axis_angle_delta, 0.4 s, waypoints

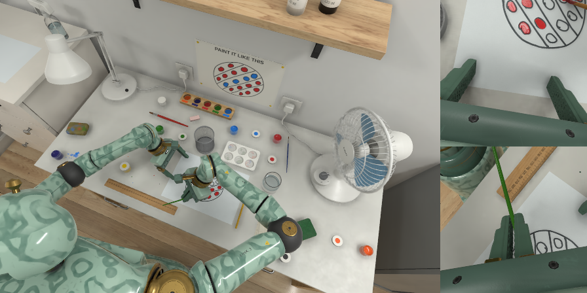R 407 -155 806, -36 41 -84, 75 66 0, 5. L 536 -87 766, -11 -54 -84, -98 20 0, 96. Base. Camera 192 -323 1700, 45 9 -89, 22 -98 1

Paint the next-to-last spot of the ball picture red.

right position: 0.9 -0.1 0.0; rotation: 0.28 -0.01 -0.96 0.5; gripper: 0.0
left position: 0.0 0.1 -0.5; rotation: 0.99 -0.11 0.02 1.3
base: 0.0 0.0 0.0
